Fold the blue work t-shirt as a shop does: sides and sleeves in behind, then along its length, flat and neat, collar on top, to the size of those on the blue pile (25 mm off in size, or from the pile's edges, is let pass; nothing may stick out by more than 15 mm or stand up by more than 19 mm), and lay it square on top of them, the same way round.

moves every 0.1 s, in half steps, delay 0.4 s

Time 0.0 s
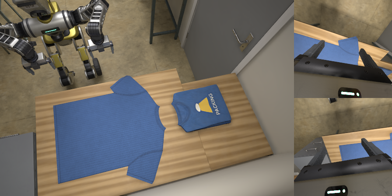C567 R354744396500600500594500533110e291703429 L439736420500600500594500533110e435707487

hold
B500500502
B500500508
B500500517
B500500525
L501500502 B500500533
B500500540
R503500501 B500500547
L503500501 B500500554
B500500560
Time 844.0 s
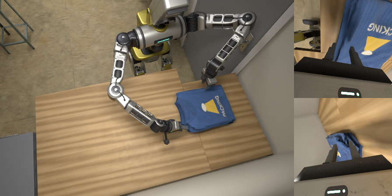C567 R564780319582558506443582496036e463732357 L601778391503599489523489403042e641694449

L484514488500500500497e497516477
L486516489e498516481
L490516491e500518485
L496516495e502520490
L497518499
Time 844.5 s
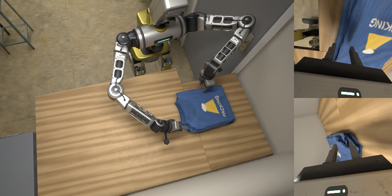C567 R564780319582558506443582496036e463732357 L598780388503599489523489403039e640696444

L500520500
L500518500
L500518500e503516497
L500518500e506524499
L500516500e507524501
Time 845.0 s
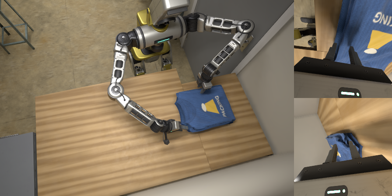C567 R564780319582558505442582496036e463732357 L596784386503599489523489403039e640701441

L500512500
L500512500
hold
hold
hold
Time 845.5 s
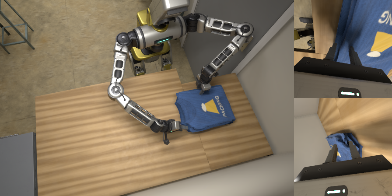C567 R564780319582558506443582496036e463732357 L596789386502599489523489403039e641706440

L501502502
L501504502
L500506500
L500506500499498498500
hold
L503502501500500500500
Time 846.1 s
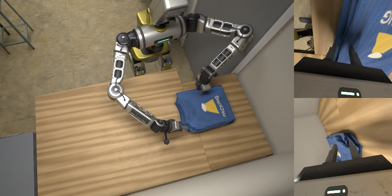C567 R564780319582558506443582496036e463732357 L596791386503599489523489403039e641707439

L502502499
hold
L500502500500500500497
L502502499
L501502497498500501500
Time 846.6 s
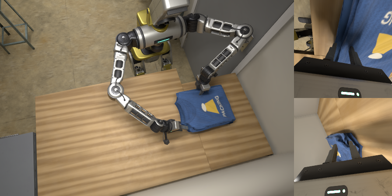C567 R564780319582558506443582496036e463732357 L596791386503599488524488404039e641707439

L501502497
L501502497497500499495
L502502495
L503502497497500499497
L502502495
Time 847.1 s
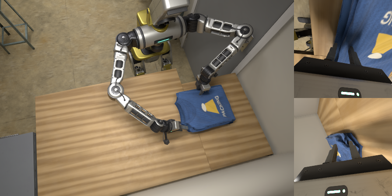C567 R564780319582558506443582496036e463732357 L596791386503599488523487404036e641707439

L501502497497498499496e503510501
L500502496
L501502497497500499497
L503502497496500500500
L503502497496500500497
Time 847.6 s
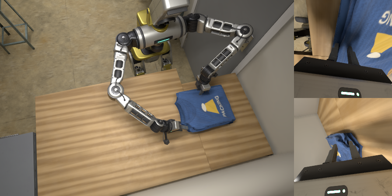C567 R564780319582558506443582496036e463732357 L596791385504599485523485404028e641707440

L501502497496500500500
L501502497495500498497e504512505
L502502495495500498500
L502502495495500498496
L500502496493500499500
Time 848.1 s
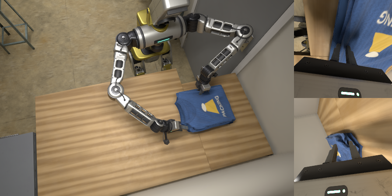C567 R564780319582558506443582496036e463732357 L597791384505598481523481405019e642709441

L501502497491500500497e507516512
L503502497490500498500
L502502495490500498500e507518510
hold
L501502497497498499500
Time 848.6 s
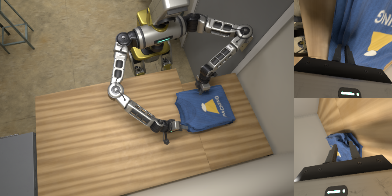C567 R564780319582558506443582496036e463732357 L597791383506597476523476406012e642710441

hold
L502502499500500500495
hold
L502504499500500500500
hold
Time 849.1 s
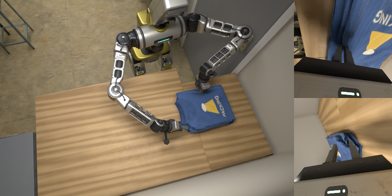C567 R564780319582558506443582496036e463732357 L597791383507595470523470408009e644713444

hold
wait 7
L500506500510500502510
L501506502518500505512
L501502502517500504500
L499502503512500503504
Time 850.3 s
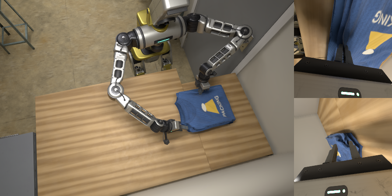C567 R564780319582558506443582496036e463732357 L597791383507595470522469408004e644713444

L500502504510500502500
L500502504507500501504
L500502504507500501500
L500502504505500502504
L500502504505500502500
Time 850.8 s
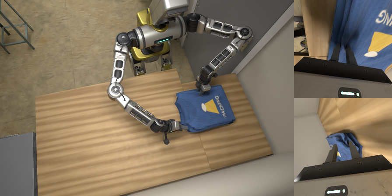C567 R564780319582558506443582496036e463732357 L597791383504598482523481405020e643713441

L500502504504500500504
L500504504504500500500
L500502504504498500504
L498502505
L500502504503500501504
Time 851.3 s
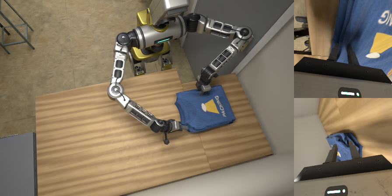C567 R564780319582558506443582496036e463732357 L596791385503599487523487404032e642713441

L500502504
L499502503
L501504502495500498500
L500506500490500498500
L500504500493500499500
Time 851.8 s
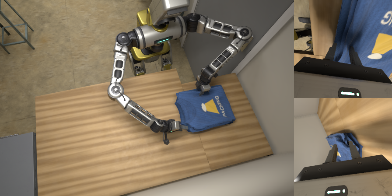C567 R564780319582558506443582496036e463732357 L596791386503599489524489403040e642713440

hold
hold
L501504502500500500500
hold
hold
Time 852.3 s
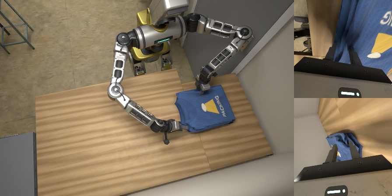C567 R564780319582558506443582496036e463732357 L596792386504599484523484404040e643713442

hold
L501506502
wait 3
L500506500500500500497
hold
L500506500500498500497
L502506499
L499506498498500501497
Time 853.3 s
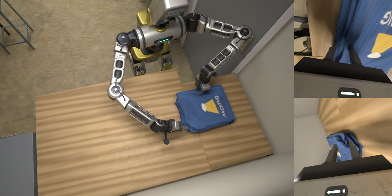C567 R564780319582558506443582496036e463732357 L596792386504598483523482404038e643713442

L501506497497500499500
L502506499497500499497
L501506497
L502506499497500499496
L501506497
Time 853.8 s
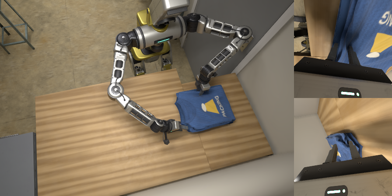C567 R564780319582558506443582496036e463732357 L596792385504598481524481405032e643713442

L500506500497500499497
L501504497
L502506499498500501497
L501506497
L501506497500500500496
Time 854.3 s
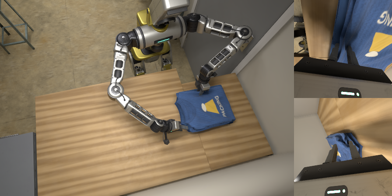C567 R564780319582558506443582496036e463732357 L597792384506597478523477405024e643714442

hold
L502506499503500501497
L501506497
L501506497502500499496
hold
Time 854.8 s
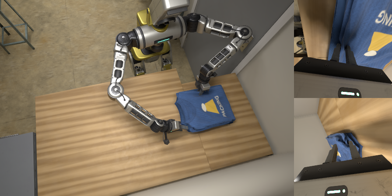C567 R564780319582558506443582496036e463732357 L597792383506597476523475406018e643714443

L502508499503500501497
L501506497
L501506497500498500495
L502506499500498500495
hold
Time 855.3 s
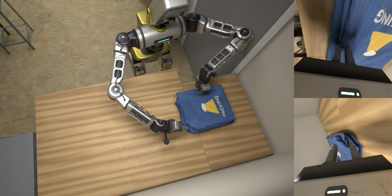C567 R564780319582558506443582496036e463732357 L597792383506597476523475406011e643714442

L502508499
hold
L502506499
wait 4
L502500499
L502500499502500499500
L500500500503500501500
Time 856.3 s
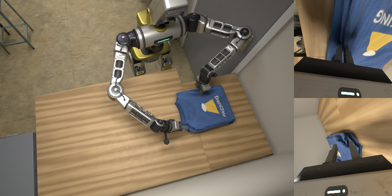C567 R564780319582558506443582496036e463732357 L597791382506597476523476406007e643714442

L501496502503500501500
L501494502
L501496502502502499500
L501498502
L499498503503500501500
L498498505
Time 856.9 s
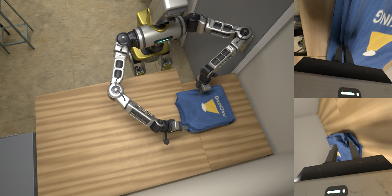C567 R564780319582558506443582496036e463732357 L597790383505597478523477405007e643713442

L499500507
L498500510
L498500510502500499500
L498500510
L496500511
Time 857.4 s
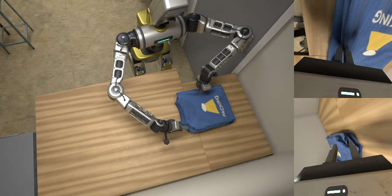C567 R564780319582558506443582496036e463732357 L597790383505598479523479405007e643713442

L498500510
L499500507
L500500504
hold
hold
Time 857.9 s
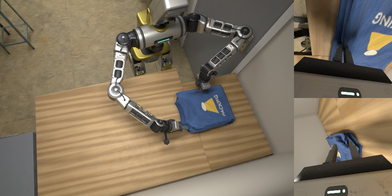C567 R564780319582558506443582496036e463732357 L596790386505598480523479405007e644713443

L498500501501500502500
hold
L499500503
L500500504
L498500505
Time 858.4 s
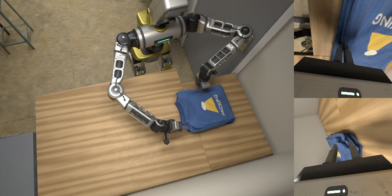C567 R564780319582558506443582496036e463732357 L596790387505598480523479405007e644713444

L496498506
L497498508503498501500
L499498507
L498498505
L496498506
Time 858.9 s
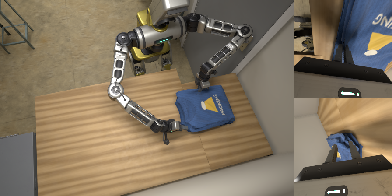C567 R564780319582558506443582496036e463732357 L596790388505598480523480405007e644713444

L498498505
L498500505
hold
L501500502
hold
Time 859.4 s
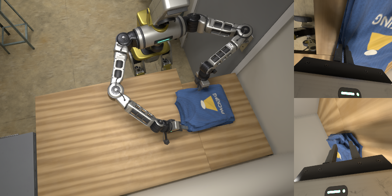C567 R564780319582558506443582496036e463732357 L595789390504598481524481405007e644713445

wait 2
L500502500
L499502498
L501504497
L501504497
L501506497
L500504496
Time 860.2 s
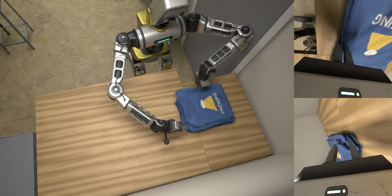C567 R564780319582558506443582496036e463732357 L595789390504598481524481405007e644713445

L501502497502502499500
hold
L500500500500500500500
hold
L500502500500500500505
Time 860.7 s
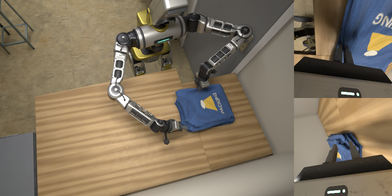C567 R564780319582558506443582496036e463732357 L595790389504598482523481405007e644714444

hold
L500500500500500500503
L499500503
L499500503501498502505
L500500504503498501500
L500500504503500501503
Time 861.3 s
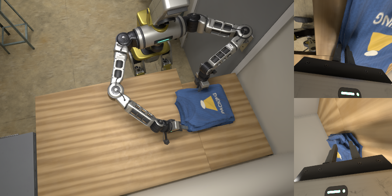C567 R564780319582558506443582496036e463732357 L595790389504598482523482404012e644714444

L498500505
L498500505503500501500
L499500507
L498500510503500501500
L497498512504500500500
